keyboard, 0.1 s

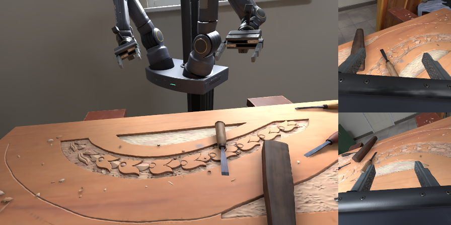R -188 207 831, 23 32 -92, -94 30 -13, 76. L 208 177 652, -51 41 -76, -82 4 57, 110. Camera 1252, -4 50 87, 100 8 0

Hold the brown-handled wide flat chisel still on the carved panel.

R> d16 f6 s14 i1 e1 j1 L> d4 f8 s15 i1 q1
